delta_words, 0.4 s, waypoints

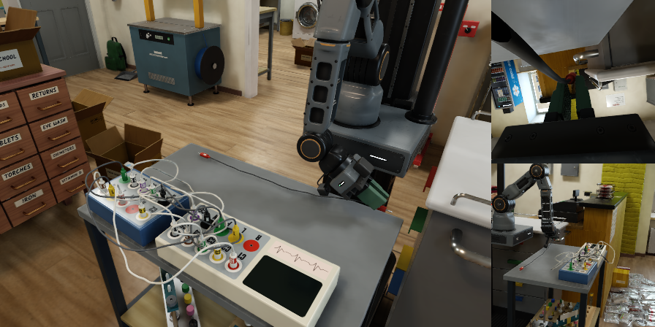R 301 464 593, 73 51 -46, 53 0 85, 11. Base. Camera 1372, 0 53 85, 100 -1 0

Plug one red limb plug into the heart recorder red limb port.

R left 44 up 93 near 27 tipaway 8 ccw 17 tipleft 17 close 4
